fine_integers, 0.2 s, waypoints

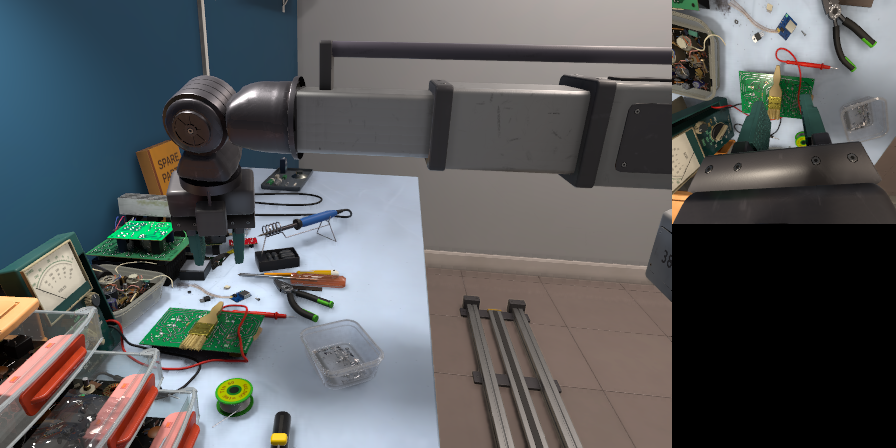R 693 -18 130, 8 -26 -96, -95 -31 0, 38. Camera 464 497 378, 14 -92 -36, -99 -16 2
69260,-1761,12984,23962,-17420,3312,3820

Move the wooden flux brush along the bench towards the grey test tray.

70525,-1867,13158,22030,-19056,3568,3820
